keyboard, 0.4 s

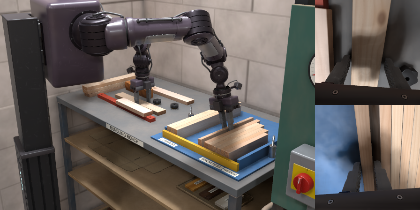R 263 625 1391, 17 97 -18, 63 -25 -73, 22. L -78 664 1778, 0 100 0, 76 0 65, 59. Base. Camera 685, 0 36 93, 100 1 0

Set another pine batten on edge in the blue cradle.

R> a1 r1 z11 L> a1 f4 s1 x38
